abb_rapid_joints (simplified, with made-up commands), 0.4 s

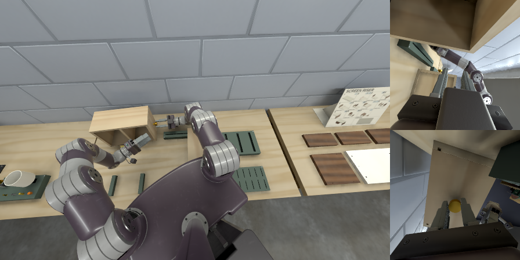R joints 16 97 14 50 -80 -87 -7, 563 -101 893, 44 90 0, -81 40 -44, 29. L joints 5 71 28 75 -88 -90 97, 453 1 972, 13 -99 0, 1 1 100, 34. Torso joints 821. Base. Head -34 60. Camera -1 -38 1680, 41 -28 -87, -57 -82 0
T_ROB_R: MoveAbsJ [15.6,96.5,13.7,50.3,-80.0,-86.6,-7.2], v10, fine, tool0;
T_ROB_R: g_MoveTo 29.2;
T_ROB_L: MoveAbsJ [5.3,70.9,27.9,75.3,-88.0,-90.0,96.6], v10, fine, tool0;
T_ROB_L: g_MoveTo 34.0;
Set_torso [820.9];
Set_base [0.0,0.0,0.0];
Set_head [-34.4,60.1];

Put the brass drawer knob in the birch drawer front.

T_ROB_R: MoveAbsJ [15.6,97.4,12.4,50.8,-79.8,-87.0,5.3], v20, fine, tool0;
T_ROB_R: g_MoveTo 25.5;
Set_base [0.1,0.0,0.0];
